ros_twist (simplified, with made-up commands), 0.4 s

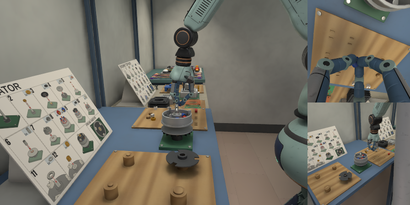R 437 0 99, 13 -1 -99, 97 19 13, 5, tips 0 -13 146, 5 2 143, -11 7 146. Base. Camera 97 788 342, 48 -83 -27, -87 -49 -4

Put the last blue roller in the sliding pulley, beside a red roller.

twist: {linear: {x: -0.025, y: 0.189, z: 0.118}, angular: {x: 0.32, y: -0.32, z: -1.63}}
gripper: {position: 0.000}
thumb: {thumb_x: 0.000, thumb_y: 0.002, thumb_z: -0.001}
index: {index_x: -0.001, index_y: -0.001, index_z: -0.003}
middle: {middle_x: 0.002, middle_y: -0.003, middle_z: -0.004}
cmd_vel: {linear: {x: 0.000, y: 0.000}, angular: {z: 0.000}}
